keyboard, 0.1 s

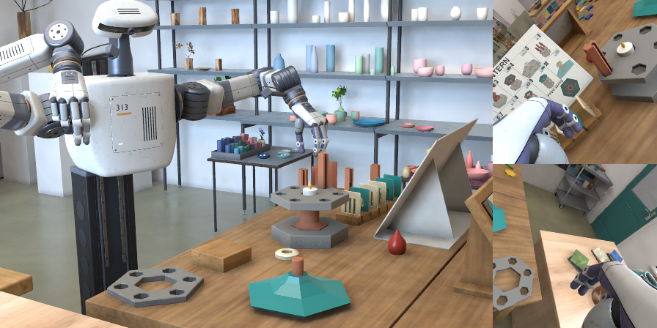R -356 228 1402, 0 100 0, 29 0 -96, 67, tips 15 6 124, 24 88 125, 7 88 126, -10 41 66, -21 39 59. L 176 364 1893, 2 100 1, -67 1 74, 43, tips 15 -18 125, 24 -76 125, 6 -76 125, -10 -40 66, -21 -39 59. Base. Camera 547, 0 21 98, 100 2 0

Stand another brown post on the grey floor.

L> a2 f10 w19 e2
